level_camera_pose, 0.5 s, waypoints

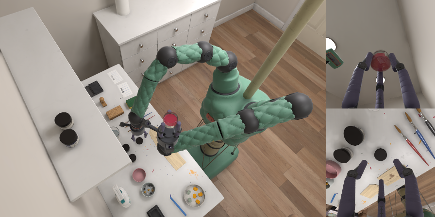R -102 1212 496, 0 100 0, -33 0 94, 70. L 47 604 299, 1 -100 0, -82 -1 -58, 45. Camera 1312, 3 87 50, 100 -4 0
R474803374500600500467500594070 L512651325501400500418499442045

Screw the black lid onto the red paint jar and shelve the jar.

R474825374 L512651325501400500418499442035
